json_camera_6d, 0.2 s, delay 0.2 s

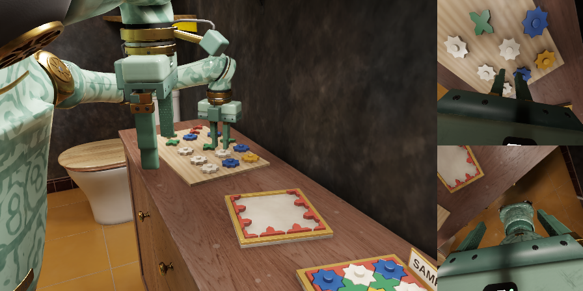R -82 -5 488, 2 93 36, -4 36 -93, 110. L 5 -5 985, 2 93 36, 91 13 -38, 22. Base. Camera 1169, -3 -93 -36
{"right": {"position": [-0.082, -0.005, 0.488], "rotation": [0.999, -0.010, -0.044, -0.038, 0.360, -0.932], "gripper": 0.110}, "left": {"position": [0.005, -0.005, 0.985], "rotation": [0.404, -0.334, 0.851, 0.915, 0.127, -0.384], "gripper": 0.022}, "base": [0.000, 0.000, 0.000]}

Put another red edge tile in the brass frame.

{"right": {"position": [-0.082, -0.005, 0.488], "rotation": [0.999, -0.010, -0.045, -0.038, 0.360, -0.932], "gripper": 0.110}, "left": {"position": [-0.030, -0.034, 1.062], "rotation": [0.523, -0.315, 0.792, 0.852, 0.176, -0.492], "gripper": 0.022}, "base": [0.000, 0.000, 0.000]}
